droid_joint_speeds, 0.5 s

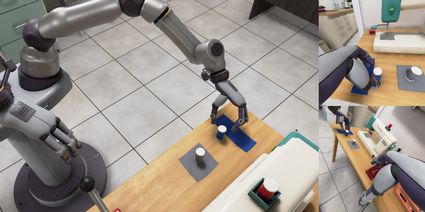R joints -37 20 121 -59 25 58, 464 0 246, 0 0 -100, 91 42 0, 106, tips 16 -12 136, 28 115 137, 6 116 138, -18 116 134. L joints 35 51 71 -131 -26 128, 684 468 60, 17 -47 -87, -94 -34 0, 54, tips 17 -16 136, 26 -86 138, 5 -87 138, -15 -87 134. Camera 896 -64 815, -44 45 -78, 72 70 0

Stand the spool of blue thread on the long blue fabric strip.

[0.00, 0.00, 0.00, 0.00, 0.00, 0.00, 0.00, 0.000, 0.000, 0.000, 0.000, 0.000, 0.000, 0.000, 0.000, 0.000, 0.000, 0.000, 0.000, -0.05, 0.06, 0.11, 0.29, 0.13, -0.28, 0.49, 0.000, 0.000, 0.000, 0.000, 0.000, 0.000, 0.000, 0.000, 0.000, 0.000, 0.000, 0.000]
